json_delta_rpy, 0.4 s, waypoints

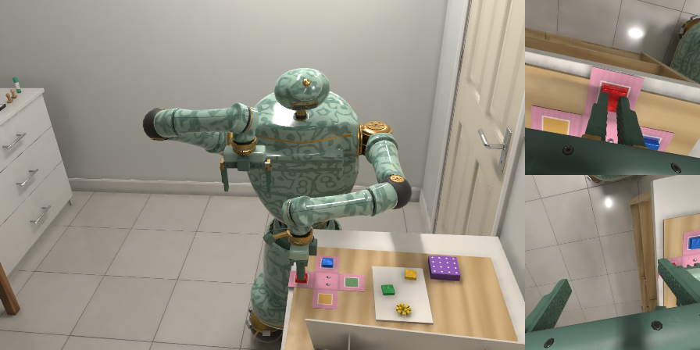R 452 -143 236, 0 0 -100, 0 100 0, 110. L 580 8 33, 1 0 -100, -100 6 -1, 13. Base. Camera 1632 53 1005, -85 -11 -52, -9 99 -5

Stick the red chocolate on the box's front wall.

{"right": {"position": {"x": 1.0, "y": -0.2, "z": -0.2}}, "left": {"position": {"x": 0.9, "y": 4.0, "z": 14.4}, "rotation": {"roll": 0.1, "pitch": 0.0, "yaw": 0.3}, "grip": 0.12}, "base": {"forward": 0.0, "left": -0.5, "turn_left": 0.0}}
